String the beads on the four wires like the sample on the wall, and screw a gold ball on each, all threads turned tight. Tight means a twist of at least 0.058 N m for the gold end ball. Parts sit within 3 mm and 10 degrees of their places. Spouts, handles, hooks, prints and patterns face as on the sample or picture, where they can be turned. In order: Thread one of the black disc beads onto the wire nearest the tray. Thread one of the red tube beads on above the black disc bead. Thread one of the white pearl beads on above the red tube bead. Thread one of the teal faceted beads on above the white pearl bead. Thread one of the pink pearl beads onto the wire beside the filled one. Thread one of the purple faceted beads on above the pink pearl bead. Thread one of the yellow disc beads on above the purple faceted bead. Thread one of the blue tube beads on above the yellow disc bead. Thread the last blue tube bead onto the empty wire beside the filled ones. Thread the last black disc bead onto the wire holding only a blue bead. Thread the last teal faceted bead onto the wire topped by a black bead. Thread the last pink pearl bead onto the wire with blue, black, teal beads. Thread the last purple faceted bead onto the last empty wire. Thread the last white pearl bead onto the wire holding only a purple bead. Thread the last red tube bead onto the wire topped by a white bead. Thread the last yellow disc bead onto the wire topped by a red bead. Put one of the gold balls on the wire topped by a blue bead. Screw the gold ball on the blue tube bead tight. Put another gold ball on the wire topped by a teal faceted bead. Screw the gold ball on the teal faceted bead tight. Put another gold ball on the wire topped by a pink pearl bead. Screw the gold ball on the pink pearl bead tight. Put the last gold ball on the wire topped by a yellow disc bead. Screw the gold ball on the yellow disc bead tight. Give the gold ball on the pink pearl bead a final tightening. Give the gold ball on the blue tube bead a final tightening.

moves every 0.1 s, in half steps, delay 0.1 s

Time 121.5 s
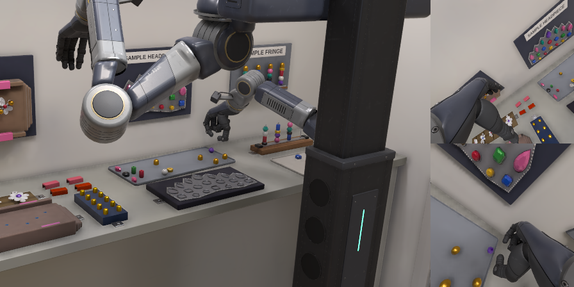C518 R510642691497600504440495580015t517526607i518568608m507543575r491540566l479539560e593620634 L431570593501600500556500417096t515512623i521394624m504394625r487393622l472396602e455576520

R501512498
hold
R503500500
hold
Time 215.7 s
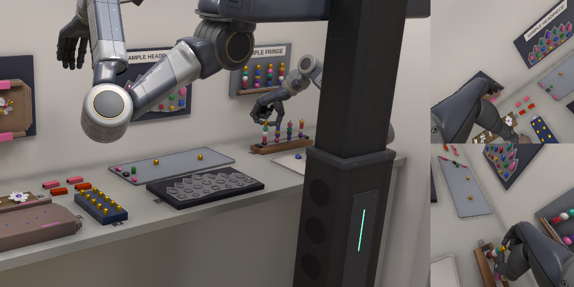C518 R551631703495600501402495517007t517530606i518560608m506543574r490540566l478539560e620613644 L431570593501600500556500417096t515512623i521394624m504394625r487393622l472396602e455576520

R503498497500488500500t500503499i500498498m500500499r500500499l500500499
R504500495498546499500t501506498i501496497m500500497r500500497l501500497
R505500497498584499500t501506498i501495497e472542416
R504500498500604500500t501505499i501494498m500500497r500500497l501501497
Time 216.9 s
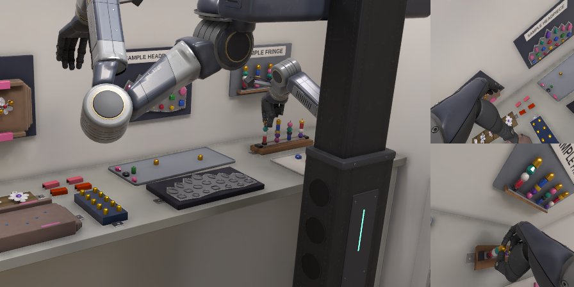C518 R552631703499600505498495600003t518533606i518559608m506544565r490540558l479540552e605620630 L431570593501600500556500417096t515512623i521394624m504394625r487393622l472396602e455576520

R501500498501574498500t500499500i500501500
R501500498500546500500t500497500i500502500
R501498498500516500500t500496501i500503500
Rt500495502i500504500
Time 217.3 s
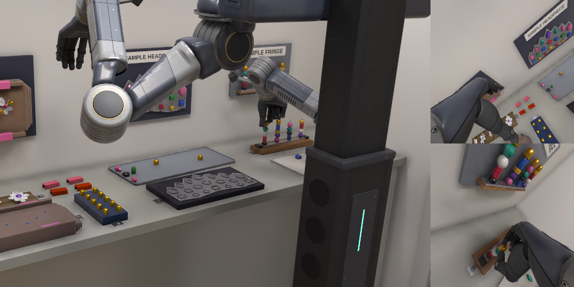C518 R552631702502600505548495588005t518532606i518561608m506544566r491540559l479540553e602617646 L431570593501600500556500417096t515512623i521394624m504394625r487393622l472396602e455576520

R503500500t500497500i499506500m500500504r500500502l500500502
R503500500i499504500m500500506r500500504l500499504
R503500500500474500500m500500506
R503500500500444500500m500500504r500500504l500499504e528512448
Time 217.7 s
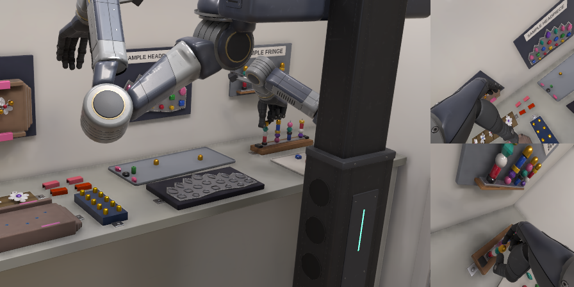C518 R552631702502600505549495587012t518528606i517566608m506543570r491540561l479540555e602616646 L431570593501600500556500417096t515512623i521394624m504394625r487393622l472396602e455576520

R503500500500426500500l500500502
R502498501500414500500
R500498500500410500500m500500501r499500501l501500501
R499498502502408501500
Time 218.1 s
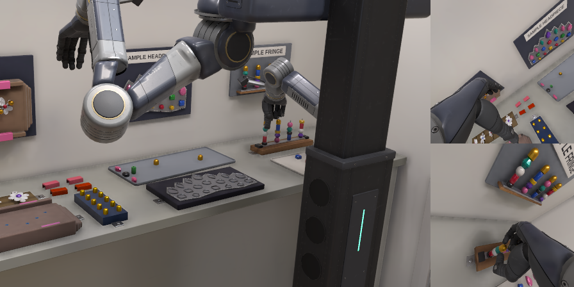C518 R552632702500600504498496600012t518528606i517567608m506543573r491540565l478539559e606620631 L431570593501600500556500417096t515512623i521394624m504394625r487393622l472396602e455576520

R499498504502406501500t500503501i501496500r500500501
R502498504502402501500t500505501i501495500r500500501e544490537
R503500503502396501500i501495500
R503500500500392500500t499502500i500495500
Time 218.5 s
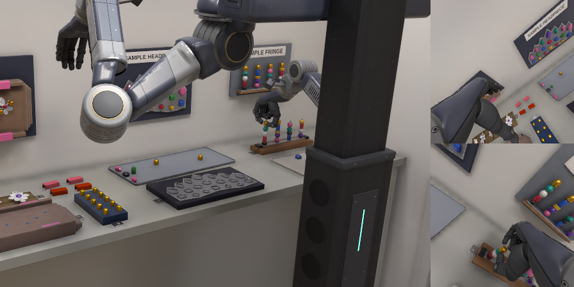C518 R551631703497600504432495574009t518530607i518564608m506543574r490540566l479539559e609620628 L431570593501600500556500417096t515512623i521394624m504394625r487393622l472396602e455576520

R503500500500390500500t499497500i500495500
R500500500499400502500t499497499i500495500
R500498500499420502500t500499499i500499499
R501498498500476500500t500504499i500497498m500500499r500500499l500500499
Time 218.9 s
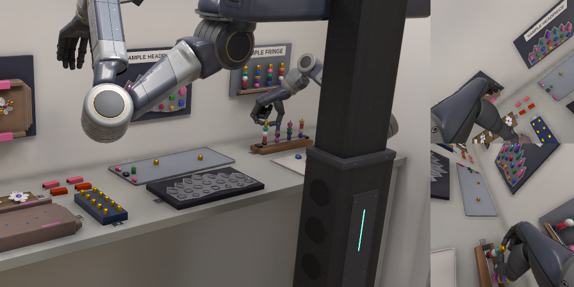C518 R551631703495600501400495503007t517529607i518559609m506543574r490540566l479539559e623610649 L431570593501600500556500417096t515512623i521394624m504394625r487393622l472396602e455576520

R504500495498536499500t501506498i501495497m500500497r500500497l500500497e497518466
R505500494498578499500l501500497
R504500495500602500500m500500497r500500497
R503498497500610500500t501504499i501495497m500500497r500500497l501501497
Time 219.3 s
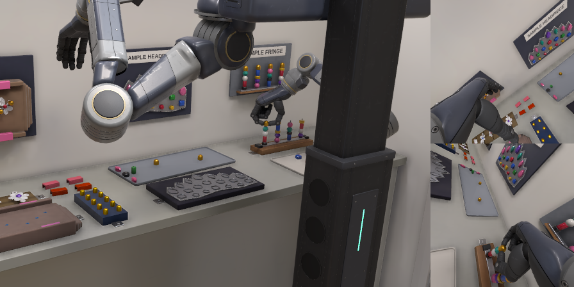C518 R551631703495600501402495519004t517532606i518559608m506543572r490540564l479539557e622612645 L431570593501600500556500417096t515512623i521394624m504394625r487393622l472396602e455576520

R503498497500608500500m500500497
R501498496501602498500t501503498m500500497r500500497
R501500496501596498500m500500497r500500497l500500498
R501500496500590500500m500500497l500500498
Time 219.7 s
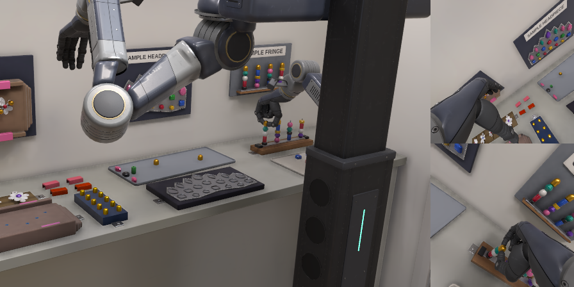C518 R552631703497600504446495584003t517533606i518559608m506543568r490540561l479540554e605620624 L431570593501600500556500417096t515512623i521394624m504394625r487393622l472396602e455576520

R501500496498590499500
R501502496500590497500m500500498r500501498
R500500497501586498500t500501500i500497499m500500499r500501500e498480608
R501498498501578498500t500499500i500500501m500500501r500500501l500500501
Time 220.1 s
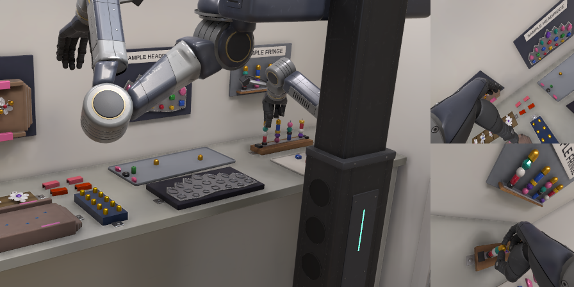C518 R552632702500600504512496599003t518534605i518559607m506543565r490540558l479540553e606619634 L431570593501600500556500417096t515512623i521394624m504394625r487393622l472396602e455576520

R500498500501554498500t500498500i500502500
R500498500t500496501i500503500
Rt500496501i500504500
Rt500495501i499505500m500500503r500500502l500500502
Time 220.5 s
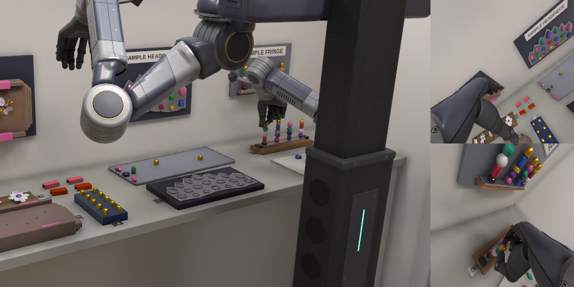C518 R552631702502600505549495587006t517531606i518561608m506543566r490540559l479540553e602616647 L431570593501600500556500417096t515512623i521394624m504394625r487393622l472396602e455576520

Rt500498500m500500505l500499504
R503500500500484500500m500500506
R503500500500454500500m500500505r500500502l500500504
R503500500500430500500r500500502l501500502e528516427
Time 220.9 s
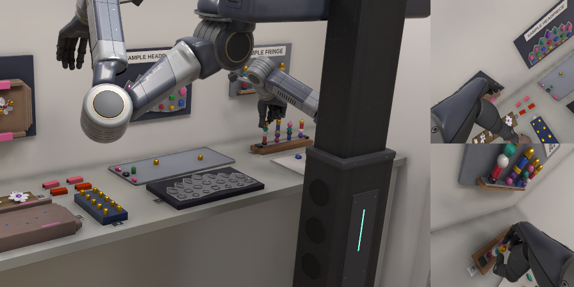C518 R552631702502600505544495589012t518527607i517566608m506543571r491540561l478539557e603617646 L431570593501600500556500417096t515512623i521394624m504394625r487393622l472396602e455576520

R501500498500418500500l501500502
R500498500500412500500r500500502
R500496503502408501500m500500501r500500502l500500501
R502498504502408501500t500501500i500499500r499500503
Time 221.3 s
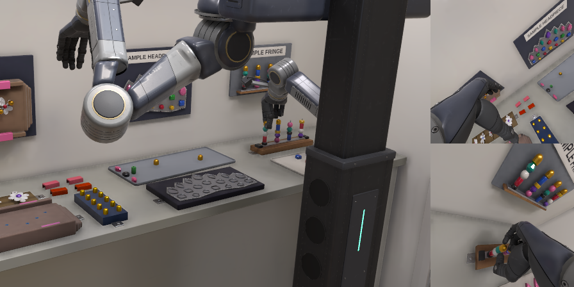C518 R552632702500600504486496599012t518528607i517566608m506543573r491540563l479539559e606620628 L431570593501600500556500417096t515512623i521394624m504394625r487393622l472396602e455576520

R502498504502404501500t500505500i501495500e539492525
R502500501500398500500
R503502500500392500500i501495500
R503500500499388502500t500497500i501495500
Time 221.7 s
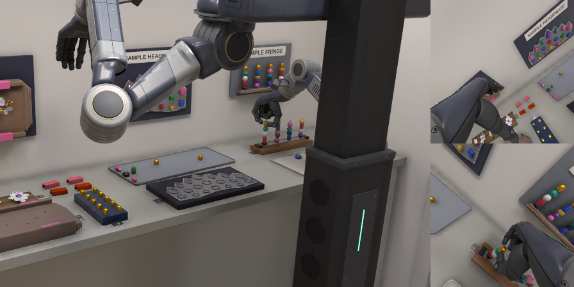C518 R551631703497600503423496564007t518531607i518563608m506543574r490540566l479539560e613618631 L431570593501600500556500417096t515512623i521394624m504394625r487393622l472396602e455576520

R500500500499398502500i500495500
R500498500500414500500t500498500i500499500
R501498498500456500500t500502499i500498498m500501499r500501499l500500499
R503498497500518500500t500505498i501496497m500500497r500500497l501500498e502508486
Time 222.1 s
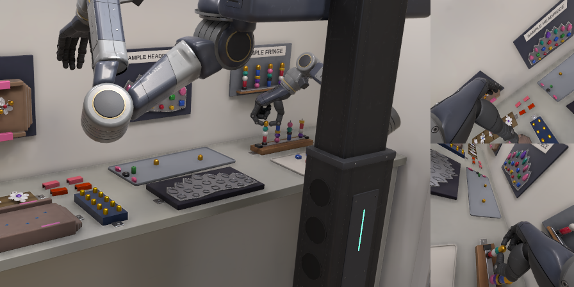C518 R550631703495600500400495493007t518529607i518559609m506543574r490540566l479539560e625608653 L431570593501600500556500417096t515512623i521394624m504394625r487393622l472396602e455576520

R504500495500568500500t500506497i501494496l501500497
R505498497500596500500i501495497m500500497r500500497
R504498498500608500500t501505499i501494498m500500497r500500497l501500497
R503498497500610500500i501493497m500500497r500500497
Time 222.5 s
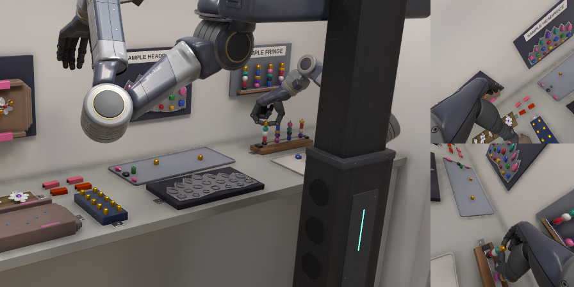C518 R551632703496600502406495533003t517533605i518559607m507543571r490540563l479539557e621614641 L431570593501600500556500417096t515512623i521394624m504394625r487393622l472396602e455576520

R503498497500604500500m500500497r500500497l501501498
R503498497500596500500t501504498m500500497r500501497l500500498
R501500496501592498500m500500497l500500498
R502502494500590497500
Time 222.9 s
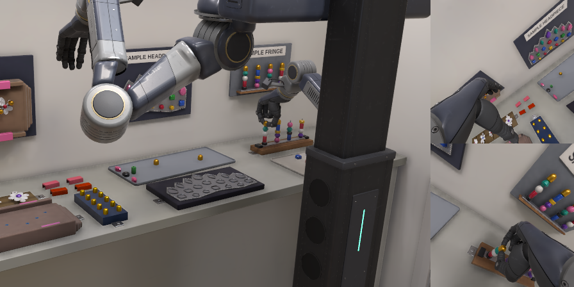C518 R552631703497600504457495590003t517533606i518559608m507543567r490540560l479540554e605621624 L431570593501600500556500417096t515512623i521394624m504394625r487393622l472396602e455576520

R501500496500590497500m500500497r500501498l500501498
R503500497501588498500t501502499i501496498m500500499r500500499l500500499
R501498498503582500500t499500500i500499500m500500501r500500501l500500501e480476595
R501498498501562498500t500498500i500501500
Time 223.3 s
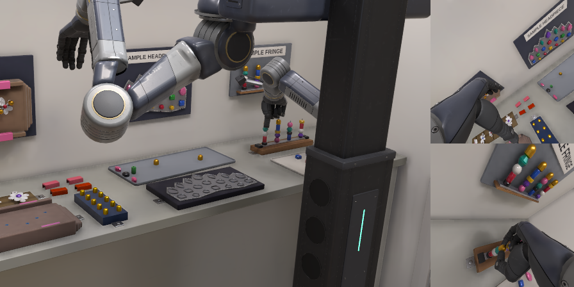C518 R552632702501600505522495597003t518533606i518559608m507543564r490541558l478540552e606618639 L431570593501600500556500417096t515512623i521394624m504394625r487393622l472396602e455576520

R501498498501530498500t500497500i500502500r500500501
Rt500495501i500503499
Rt500494501i499506500m500500502r500500501l500500501
Rt500497500m500500505r500499503l500500503
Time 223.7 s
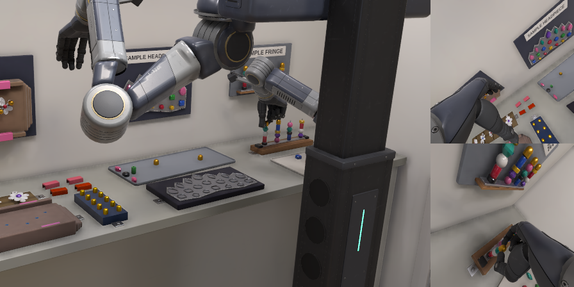C518 R552631702503600505549494587007t518530606i518561608m507543566r490541559l478539554e602616648 L431570593501600500556500417096t515512623i521394624m504394625r487393622l472396602e455576520

R502500501498488499500m500500506r500498503
R502500501497460500500i500501500m500500505r500499503l500500503
R503500500499434502500m500500503r500500502l501500502
R503500500500418503500m500500502r500500502e522520406
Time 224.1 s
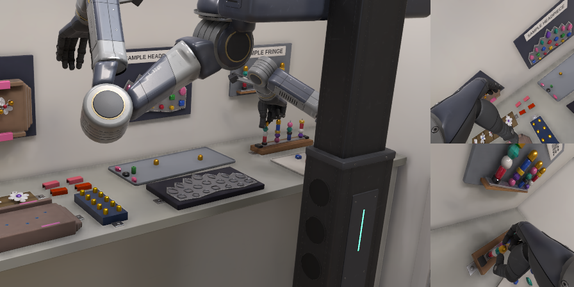C518 R552632702502600504536495593013t518527606i517566608m507543572r490539562l478539557e604617644 L431570593501600500556500417096t515512623i521394624m504394625r487393622l472396602e455576520

R500498500502410501500r500500502l501500502
R499496502502406501500
R500496503502406501500r500501501
R502500504502404501500t500505500i501495500r500501501
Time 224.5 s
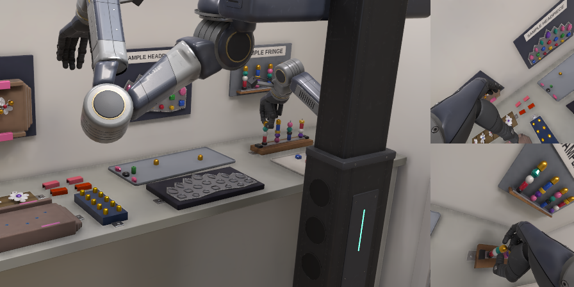C518 R551631702499600504471496596013t518527606i517566608m507543574r490539565l479539559e606620626 L431570592501600500556500417096t515512623i521394624m504394625r487393622l472396602e455576520

R502502501502398501500
R503500500500392500500i501495500e574470586
R503498500500390500500t499498500i500495500
R500498500499396502500t499497500i500495500
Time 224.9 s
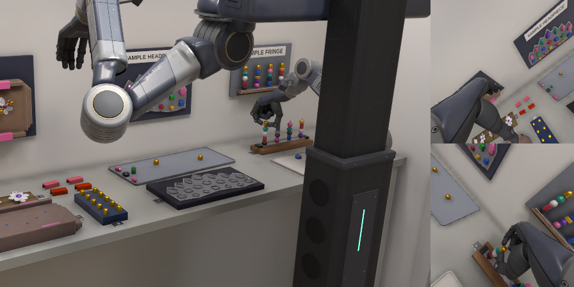C518 R551632703496600503412495548006t518531606i518562608m507543574r490540566l479539559e617617636 L431570593501600500556500417096t515512623i521394624m504394625r487393622l472396602e455576520

R500498500499410502500i500495500
R501498498500450500500t500500499i500499499
R504500498498512499500t501504498i501497497m500500499r500500499l500500499
R505500497498564499500t501506498i501495496m500500497r500500497l500500497e488532437
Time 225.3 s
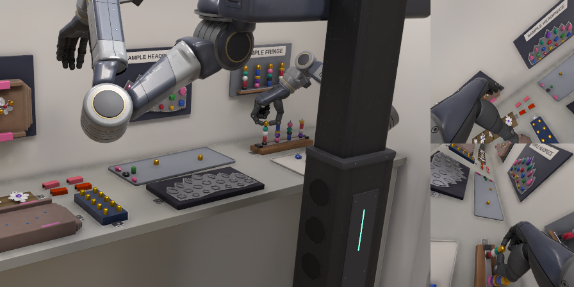C518 R550631703495600500401495489007t517528606i518558609m507543574r490540566l479539559e624607654 L431570593501600500556499417096t515512623i521394624m504394625r487393622l472396602e455576520

R505500497500594500500
R504498498500606500500t501505499i501494498m500500497r500500497
R503498497500610500500i501493497m500500497r500500497l501501498
R503498497501606498500m500500497l501501498
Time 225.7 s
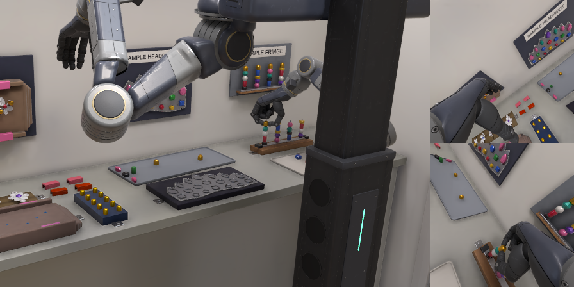C518 R551632703496600502413495550004t517532606i518559608m507543571r490540563l479539557e617617636 L431570593501600500556500417096t515512623i521394624m504394625r487393622l472396602e455576520

R503500497501598498500m500500497r500500497l501501498
R503500497501592498500m500500497r500500497l500500498
R501502496498590499500
R501502496498590499500t500503498m500500497r500501498l500500498
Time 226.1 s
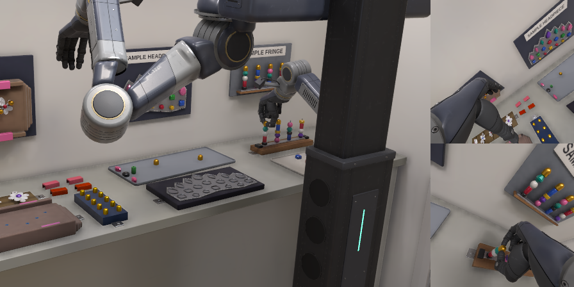C518 R552631703499600505472495596003t518533606i518559608m507543567r491540559l479540554e604620624 L431570593501600500556500417096t515512623i521394624m504394625r487393622l472396602e455576520

R503502497501588498500t500502499i501495498m500500499e502482606
R503500497501582498500t499500500i500499500m500500501r500500501l500500501
R501500498501564498500t500499500i500501500
R501498498501534498500t500497501i500503500
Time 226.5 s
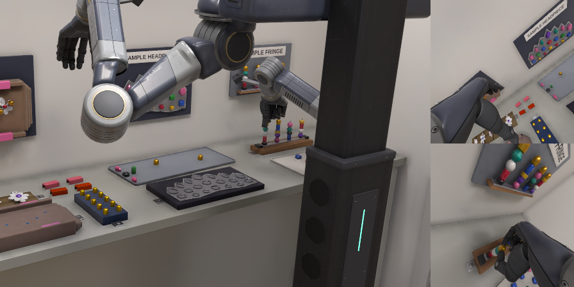C518 R552631702501600505536495593003t518533606i518559608m507543565r491541558l479540553e604617643 L431570593501600500556500417096t515512623i521394624m504394625r487393622l472396602e455576520

Rt500496500i499504499
R503500500t500494500i499506500m500500502r500500501l501500501
Rt499497500i499505500m500500504r500500502l501499502
R500500500498492499500t500499500m500500506l500499504
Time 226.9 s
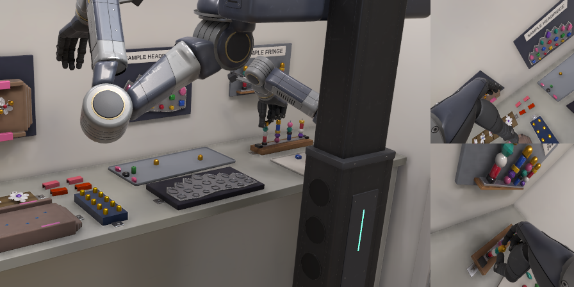C518 R552631702503600505550494587010t518529606i518564608m507543567r491540559l479540554e602616648 L431570593501600500556500417096t515512623i521394624m504394625r487393622l472396602e455576520

R502500501498464499500r500500502l500499504
R503500500499436502500m500500504r499500502l500500503e533516436
R504500498499420502500
R503498500500412503500r500500502l500500501
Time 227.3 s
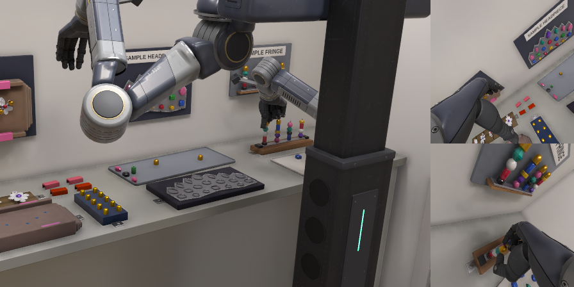C518 R552632703502600504525496597012t518527606i517567608m507543573r491540562l479539558e606618641 L431570593501600500556499417096t515512623i521394624m504394625r487393622l472396602e455576520

R499496502502408501500r500500502
R497496503502406501500r500500502
R502500504502404501500t500505500i501494500r500500502
R503500503502400501500
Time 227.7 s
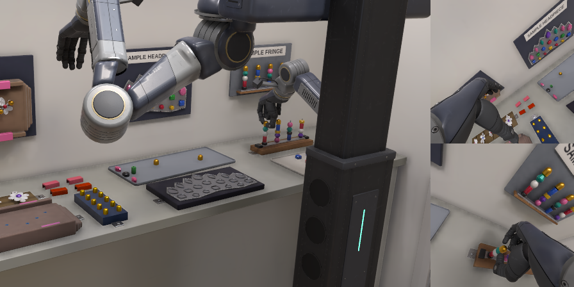C518 R551631703498600504458496591012t518527606i517567608m507543574r490540564l478539559e606620625 L431570592501600500556500417096t515512623i521394624m504394625r487393622l472396602e455576520

R503500500502394501500
R503500500499390502500t500498500i501494500
R502500501497392500500i500494500
R502500501499406502500
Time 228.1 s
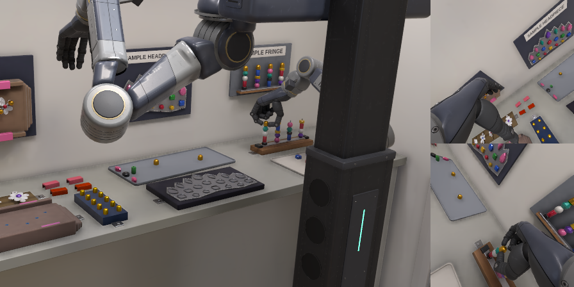C518 R551632703496600502406495533006t518531607i518560608m507543574r490540566l478539559e620615640 L431570593501600500556500417096t515512623i521394624m504394625r487393622l472396602e455576520

R501498498499438502500t500501499i500498498
R503498497500500500500t500504498i501497497m500500498r500501499l500500499
R505500497500556497500t500506498i501495496m500500497r500500497l501500497
R507500495498590499500
